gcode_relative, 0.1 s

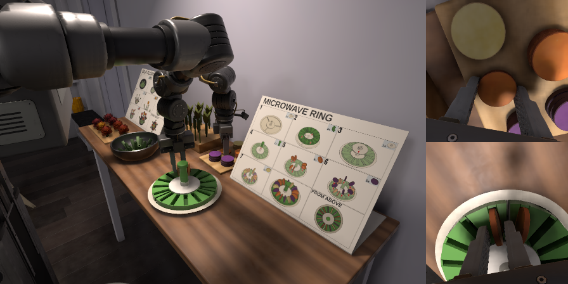R 403 41 52, 0 0 -100, 100 -10 0, 20. L 624 126 26, 0 0 -100, -34 -94 0, 46. Base. Camera 206 -695 497, 37 83 -43, 91 -42 -4

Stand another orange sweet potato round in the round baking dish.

T1 G91 G1 X0.7 Y-0.9 Z11.9 A0.4 B0.3 C-1.0 S20.0
T2 G91 G1 X-1.7 Y-1.3 Z10.8 A-0.7 B-0.6 C-1.0 S44.1
